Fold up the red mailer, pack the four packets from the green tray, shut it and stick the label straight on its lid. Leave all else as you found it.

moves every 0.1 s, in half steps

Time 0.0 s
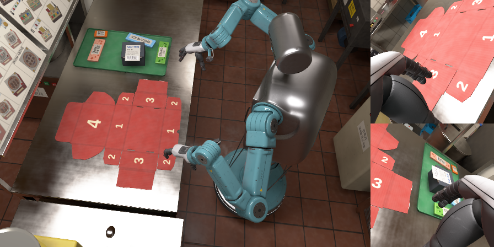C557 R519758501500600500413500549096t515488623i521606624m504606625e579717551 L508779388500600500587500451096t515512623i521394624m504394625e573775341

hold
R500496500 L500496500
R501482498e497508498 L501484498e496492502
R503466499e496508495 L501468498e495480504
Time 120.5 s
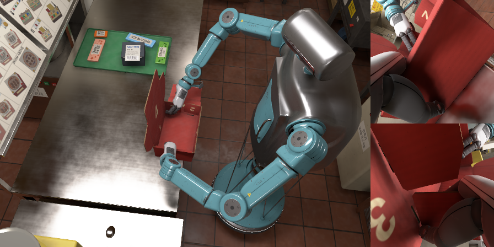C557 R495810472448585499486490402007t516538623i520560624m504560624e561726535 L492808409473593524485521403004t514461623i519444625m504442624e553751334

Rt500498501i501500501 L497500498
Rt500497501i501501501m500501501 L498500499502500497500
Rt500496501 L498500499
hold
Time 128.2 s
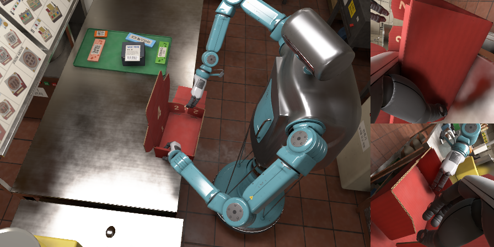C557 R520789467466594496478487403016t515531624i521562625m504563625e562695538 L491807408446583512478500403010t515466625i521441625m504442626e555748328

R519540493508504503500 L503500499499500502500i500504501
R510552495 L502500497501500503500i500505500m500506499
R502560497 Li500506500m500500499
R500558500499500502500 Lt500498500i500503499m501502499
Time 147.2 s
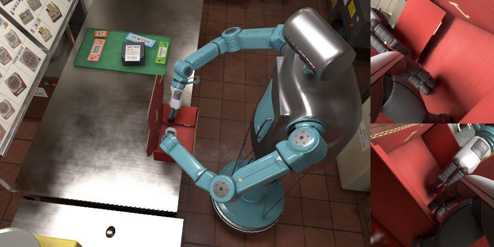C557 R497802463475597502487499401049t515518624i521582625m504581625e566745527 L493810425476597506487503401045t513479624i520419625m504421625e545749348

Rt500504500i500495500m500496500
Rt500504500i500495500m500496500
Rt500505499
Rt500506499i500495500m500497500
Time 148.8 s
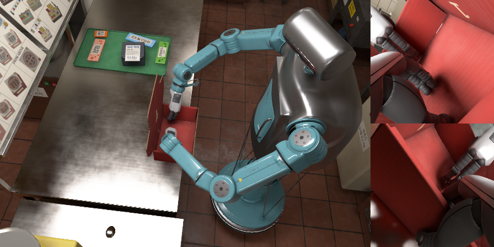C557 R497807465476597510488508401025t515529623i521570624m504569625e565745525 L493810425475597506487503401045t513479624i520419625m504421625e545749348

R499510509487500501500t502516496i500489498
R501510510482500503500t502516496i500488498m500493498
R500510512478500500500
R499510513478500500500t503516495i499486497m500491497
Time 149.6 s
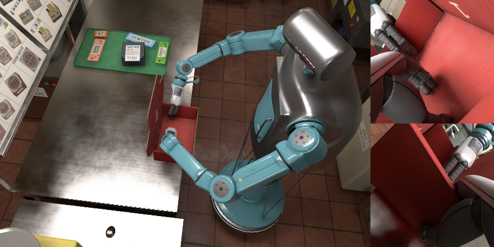C557 R498808468473595483488479403009t514540621i521563624m504564625e573751529 L493810425476597506487503401045t513479624i520419625m504421625e545749348

R498504506485500502500t504515494i500485494m501488495
Rt504515494i500487495
Rt504517493i499488496
Rm500491496
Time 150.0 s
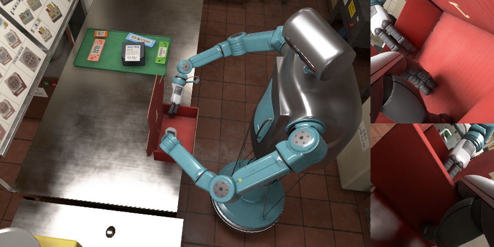C557 R498808468472593478488473404004t515541621i521559623m504561624e574753529 L493810425476597506487503401045t513479624i520419625m504421625e545749348

Rt504518492i499487495m500490496
R500504500505500503500t504513495i499490496m500493497
R502502497516500512500t504507498i500494498m500495498
R503500495524502518500t503503500i500496499m500496498e504482524
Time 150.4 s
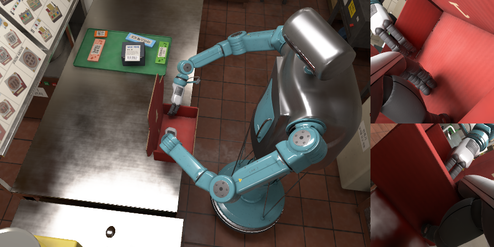C557 R498808468468593484488479403004t515541621i521560624m504561624e575752530 L493810425476597506487503401045t513479624i520419625m504421625e545749348

R504500493528504520500t503501500i500497499
R507500493528504523500t502500501i500498500
R507502493525502523500t502502500i500497500m500494498
R505506496518502521500t502502500i500498500m500495498
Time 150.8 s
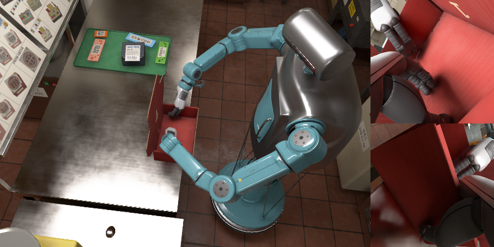C557 R498807468453588503487497401007t516538623i521560624m504560624e575749534 L493810425476597506487503401045t513479624i520419625m504421625e545749348

R504512498508500517500
R502520501504500512500m501496499
R501526503t501503499m501497499
R502532504i500499500
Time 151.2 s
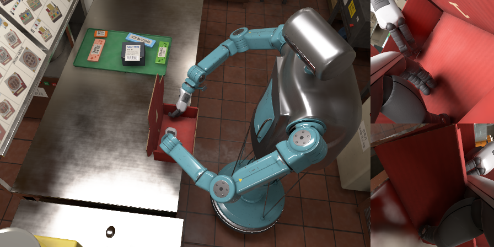C557 R498808467446584506487499401006t516538623i521559624m504559624e577751534 L493810425475597506487503401045t513479624i520419625m504421625e545749348

R503538507t500504499m500500501
R502540508i500499500
hold
Rm500499500
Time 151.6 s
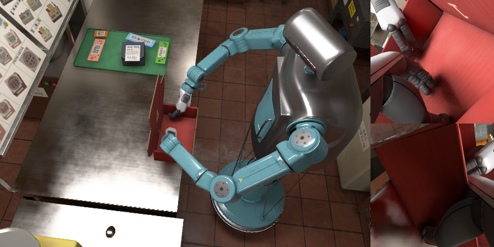C557 R498809467447585506486499401007t515537623i521559624m504559625e577751533 L493810425475597506487503401044t513479624i520418625m504421625e545749348

Rt501505499
Ri500498500
R502532508 L498524489494498501500
R500516507m500498500 L495510492495494511500
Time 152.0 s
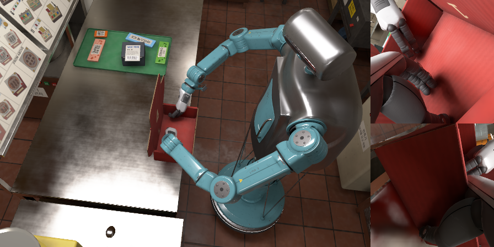C557 R499809467448585507486499401006t514538623i521559625m504559625e577751533 L493810425474596505488502401046t513480624i520418625m504421625e545750347

R498498503 L492494495496490521500
R498492503t501505499 L478488500498490522500
R495490504i500497499m500497499 L470486507501494517500t500502500i500503500
R486492510t500503499i500498499 L463490517500498512500
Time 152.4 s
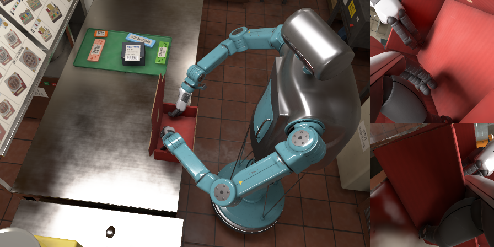C557 R498807468447584507487500401006t515538624i521559625m504559625e577750534 L488807425461592503493500400049t515485625i521420625m504421625e546750345

R474496522 L458496525500498507500
R461500535 L454498535501498506500
R453500541499498502500t501505499m500498499 L454500539500498504500
R450500542 L456500543500498504500
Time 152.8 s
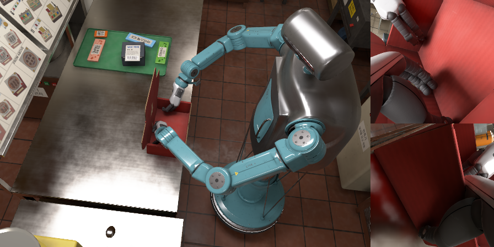C557 R489807476446584507488500401006t515537624i521559624m504559625e574747534 L478807433458591503494500400050t515485625i521421625m504421625e542749355

R450500544500498500500 L455502545500498504500
R450498544500498500500 L455502545501498506500
R453500541500498500500 L457500541
R472500525 L474500526501498503500
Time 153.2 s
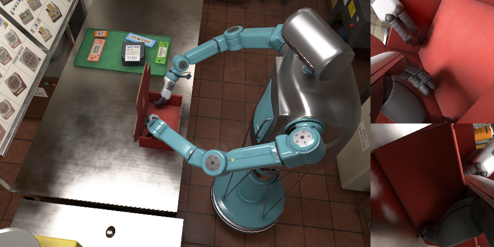C557 R479807484446584506489500401006t515537624i521559625m504559625e569746531 L469807442455589503495501400050t515485625i521421625m504421625e539746370

R490500508
hold
hold
L500502500
hold
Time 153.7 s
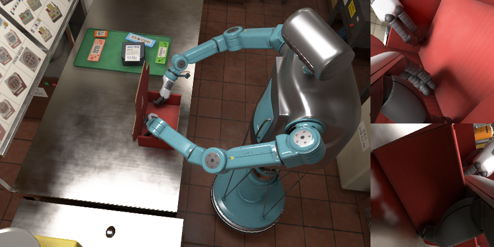C557 R479807485446584506489500401006t515537624i521559625m504559625e569746530 L468807442455589502496500400050t515485625i521421625m504421625e539746372

hold
R504500500
hold
hold
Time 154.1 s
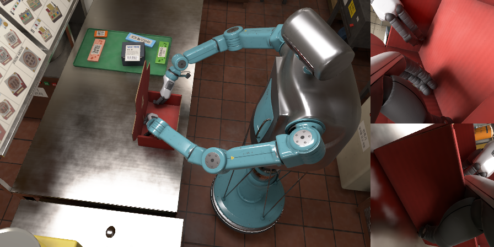C557 R479807485446584506489500401006t515537624i521559625m504559625e569746531 L468807442455589502496501400050t515485625i521421625m504421625e539746372

hold
R499500502t500502499i500499500m500499500 L506496502499500497500t500506500i500495500m500494500
R498502503t499500500i500499500m500500501 L512488503499500494500m500493500
R498502503t500499500i500501500m500501500 L518468502500500488500t500505500m500495500
R501502503t500498500i500502500m500502500 L520446498499500483500m500499500e483474475
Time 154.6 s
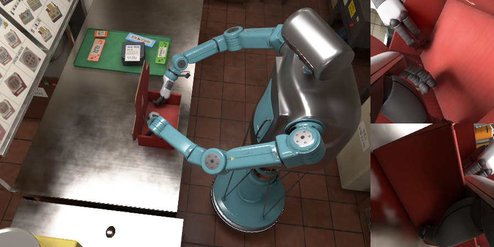C557 R479807485446584506489500401008t515536624i521559625m504559626e569746530 L471804442459591502496500400060t515490625i521416625m504415625e538745371

R502494501498500499500t500498500i500503500m500503499 L524418492499498476500e477460469
R503476502494500494500t500497500i500503500m500503500 L531400484499494468500e478454464
R508434503490500482500t500490500i500509500m500508500 L536404466500490469500
R518398502487498465500t500485500i500514500m500512500e479442522 L540426445502484475500
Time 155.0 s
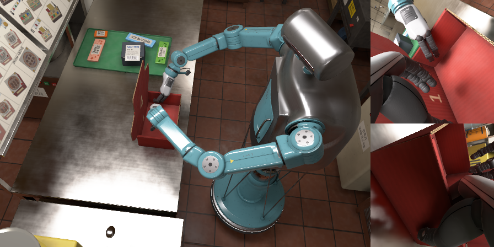C557 R480801486451587503489497401016t515532624i521563625m504564626e569743532 L478786439477597500500500400060t515491625i521416625m504415625e534736362

R533384504487498454500m500511500 L543458418505476484500
R547398516490500449500i500506501 L544484398508468491500
R554436549493508460500 L549498386508464495500
R557470586492516476500t501499500 L549498386508464495500
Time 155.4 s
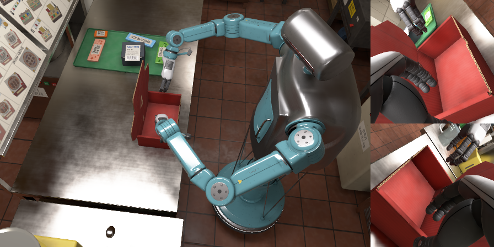C557 R490781490480598496485493401039t514520624i521575626m504574626e567732538 L487780419484599501522505402060t515491625i521416625m504415625e542737338

R561492610492520486500 L549500389508466495500
R560498614495522490500e572480562 L548498391507466497500
R558500613496522491500 L549500389507466497500
R557498612496522491500 L549500386508464495500
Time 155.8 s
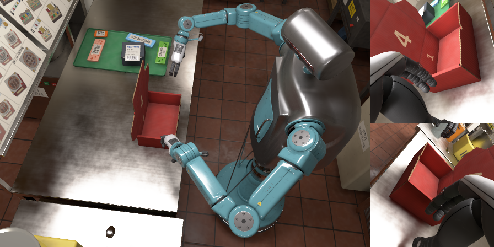C557 R502780513488599494469491405040t515519624i521574626m504574626e582728551 L498780395485599503546509412060t515491625i521416625m504415625e558735315

R558498613496522491500 L549498386508464495500
R557500615496522491500 L548498388507466497500
R557500615496522491500 L548498388505466496500
R554500605496522491500 L548500388505464496500
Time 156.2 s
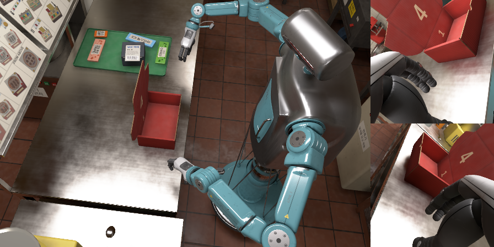C557 R515780537493599493454490412040t515519624i521574626m504574626e596724558 L508779371487599504567512427060t515491625i521416625m504415625e578722298

R534500566 L548500388507464497500
R513500525 L549500386507466497500
L547498385508466495500e569400492
L544498393508466495500e564422500
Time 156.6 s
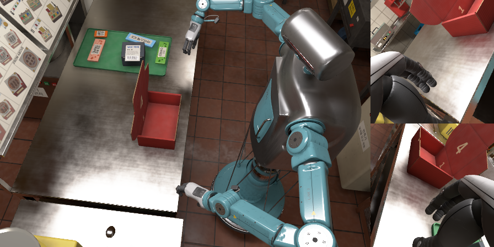C557 R519780546495600492449491415040t515519624i521574626m504574626e600722559 L519779347487599506584514447060t515491625i521416625m504415625e595699293

L529498433504478498500e538456503
hold
hold
hold
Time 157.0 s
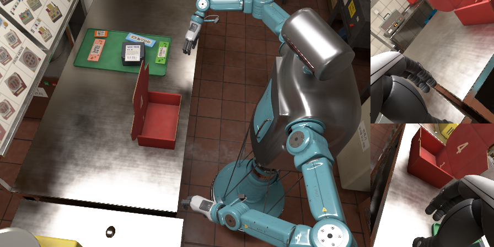C557 R519780546495600492449491415040t515519624i521574626m504574626e599722559 L522779339488599507588514456060t515491625i521416625m504415625e600694293

L500500500
B500498503
B499491511
B498480523
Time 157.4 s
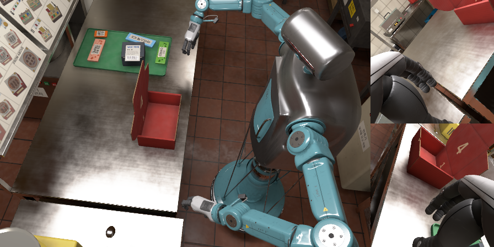C557 R518780545495600493450491414040t515519624i521574626m504574626e598722561 L524779339488599507589514457060t515491625i521416625m504415625e602694295

B497470536
B497461546
B497454555
B498448563
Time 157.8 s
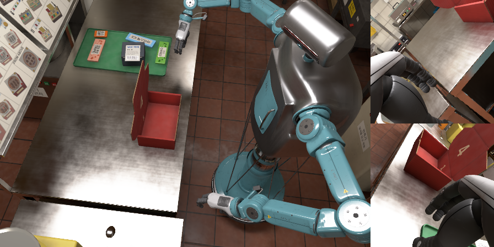C557 R505780547496600492462491408040t515519624i521574626m504574626e582722572 L540779343487599505594514469060t515491625i521416625m504415625e623694310

B498443569
B497439572
B497438574
R500500500500502500500 B498439574
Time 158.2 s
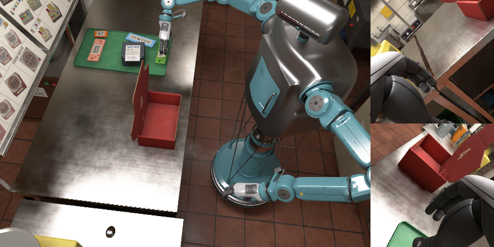C557 R485780545498600491484491402040t515519624i521574626m504574626e554722587 L563779353486599502599514491060t515491625i521416625m504415625e652694339

B498441571
B497445566
B497451560
R500500500 B498458552
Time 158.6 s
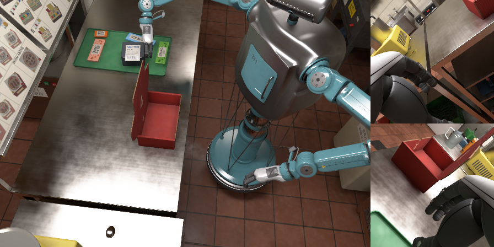C557 R466780539500600491504491400040t515519624i521574626m504574626e525722594 L583778368486599499598514512060t515491625i521416625m504415625e672694372

B498465542
B498474531
B499484519
B499494508
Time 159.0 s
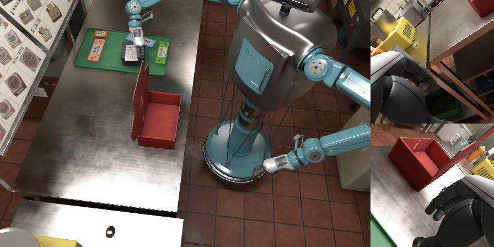C557 R457780534501600491514491401040t515519624i521574626m504574626e510722595 L590778376486599497597514522060t515491625i521416625m504415625e679694390

hold
hold
hold
hold
